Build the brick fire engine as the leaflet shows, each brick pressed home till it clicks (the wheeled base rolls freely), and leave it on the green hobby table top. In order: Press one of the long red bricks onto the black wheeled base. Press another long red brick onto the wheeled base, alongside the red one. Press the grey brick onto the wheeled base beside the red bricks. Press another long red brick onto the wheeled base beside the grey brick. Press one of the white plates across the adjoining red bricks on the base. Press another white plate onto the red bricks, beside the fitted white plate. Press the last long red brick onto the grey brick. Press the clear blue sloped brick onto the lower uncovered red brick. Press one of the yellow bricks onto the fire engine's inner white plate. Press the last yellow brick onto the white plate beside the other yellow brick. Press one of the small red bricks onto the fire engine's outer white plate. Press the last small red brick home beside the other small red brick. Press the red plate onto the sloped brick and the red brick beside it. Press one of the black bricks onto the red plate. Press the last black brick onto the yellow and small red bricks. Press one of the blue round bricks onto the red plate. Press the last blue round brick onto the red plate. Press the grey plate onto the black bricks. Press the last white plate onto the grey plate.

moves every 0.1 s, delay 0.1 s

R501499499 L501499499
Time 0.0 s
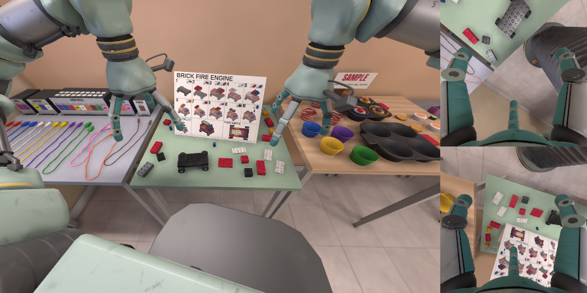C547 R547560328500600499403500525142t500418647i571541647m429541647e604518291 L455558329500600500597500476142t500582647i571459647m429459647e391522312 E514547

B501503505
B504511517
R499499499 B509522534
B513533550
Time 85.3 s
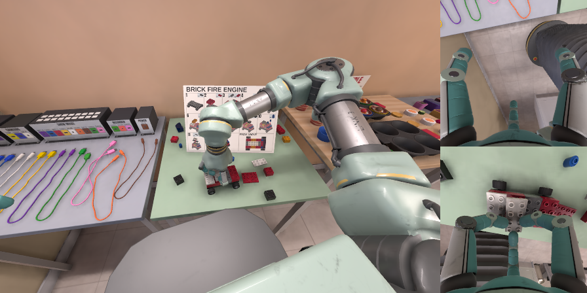C545 R499612327503600505599498487023t500482632i518509633m483509633e563534340 L392558268500600500588500547142t500582647i571459647m429459647e359530214 E482545

hold
R500501500499502500500i496500498
R500503500498505500500
R500504500
R501504499498503500500
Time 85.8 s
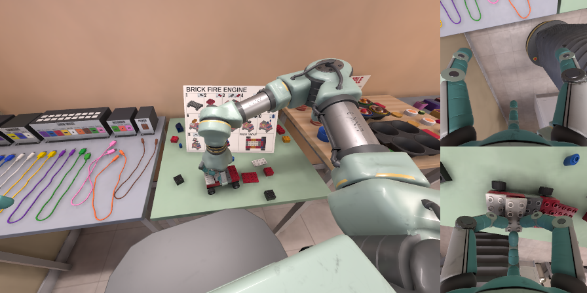C545 R499613328503600503599498483023t500482632i517510633m483510633e563535341 L392558268500600500588500547142t500582647i571459647m429459647e359530214 E482545

R501503499i496498498m503499498
R501503499
R501502500
R501502500
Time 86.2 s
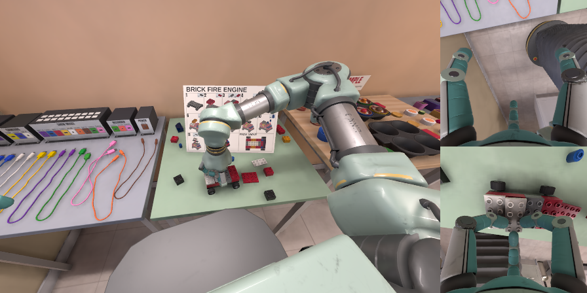C545 R499614328503600502598497483023t500482632i517510633m483510632e563536341 L392558268500600500588500547142t500582647i571459647m429459647e359530214 E482545

R501501499
R501501499
hold
hold
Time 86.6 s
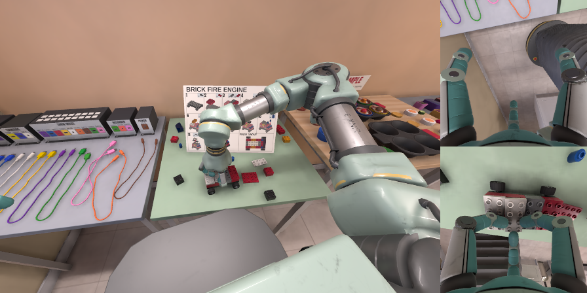C545 R499615328503600502598497483023t500482632i517510633m483510632e563537341 L392558268500600500588500547142t500582647i571459647m429459647e359530214 E482545

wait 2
R501498499
R501497499
R501497499501502500500
R501498499501504500500
R501500499
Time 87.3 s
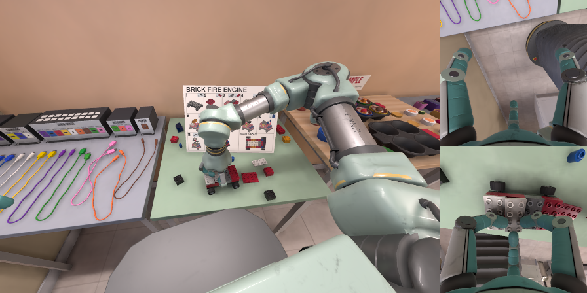C545 R499614327503600503598497482023t500482632i517510633m483510632e563536341 L392558268500600500588500547142t500582647i571459647m429459647e359530214 E482545

R501502499
hold
hold
hold
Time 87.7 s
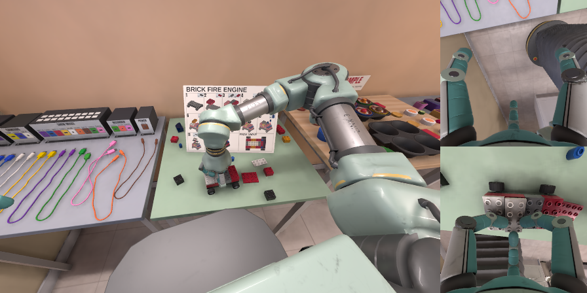C545 R499615327503600503598497479023t500482632i517510633m483510632e563537341 L392558268500600500588500547142t500582647i571459647m429459647e359530214 E482545

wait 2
R501499500
R501497500
hold
R501498499
R501500499501500500500
